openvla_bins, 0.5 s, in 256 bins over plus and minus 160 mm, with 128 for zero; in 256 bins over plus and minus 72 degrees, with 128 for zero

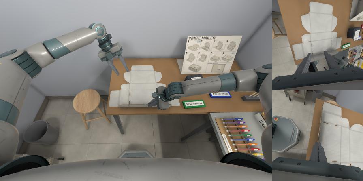R 96 97 776, -37 38 85, -1 -91 40, 2. L -87 -122 727, 40 65 65, 92 -31 -25, 57. Base. Head -1 56. Camera 1536, 0 -56 -83

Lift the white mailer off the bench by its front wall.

134 106 66 117 120 135 0 92 138 143 117 167 90 114 128 128 128 128 128
